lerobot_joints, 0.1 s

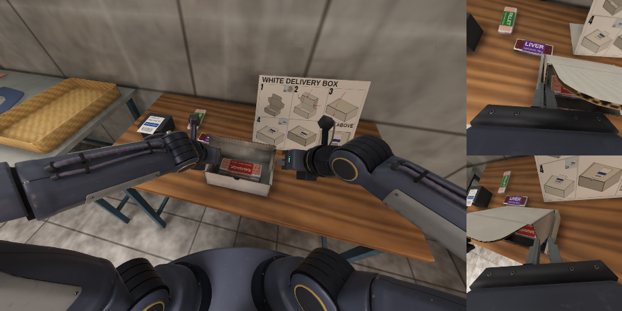R joints -30 -24 -7 129 -25 45 31, 346 -173 179, 58 25 -78, 5 -96 -27, 16. L joints -39 6 -4 122 -50 33 54, 423 55 138, 61 -19 -77, -24 -97 4, 2. Torso joints 369. Base. Head -3 50. Camera 46 -5 579, 64 -3 -77, -5 -100 0
{"right_j1.pos": -29.7, "right_j2.pos": -23.7, "right_j3.pos": -7.1, "right_j4.pos": 128.9, "right_j5.pos": -25.2, "right_j6.pos": 44.5, "right_j7.pos": 31.4, "right_grip.pos": 15, "left_j1.pos": -38.9, "left_j2.pos": 6.0, "left_j3.pos": -3.7, "left_j4.pos": 122.4, "left_j5.pos": -50.3, "left_j6.pos": 32.8, "left_j7.pos": 54.2, "left_grip.pos": 2, "t1.pos": 369.4, "forward.pos": 0.0, "left.pos": 0.0, "turn_left.pos": 0.0, "pan.pos": -3.1, "tilt.pos": 50.0}

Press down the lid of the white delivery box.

{"right_j1.pos": -38.7, "right_j2.pos": -14.2, "right_j3.pos": -23.4, "right_j4.pos": 113.7, "right_j5.pos": -12.4, "right_j6.pos": 54.9, "right_j7.pos": 3.0, "right_grip.pos": 0, "left_j1.pos": -38.4, "left_j2.pos": 6.2, "left_j3.pos": -3.6, "left_j4.pos": 121.9, "left_j5.pos": -48.7, "left_j6.pos": 32.7, "left_j7.pos": 52.1, "left_grip.pos": 0, "t1.pos": 369.4, "forward.pos": 0.0, "left.pos": -0.1, "turn_left.pos": 0.0, "pan.pos": -3.2, "tilt.pos": 50.0}
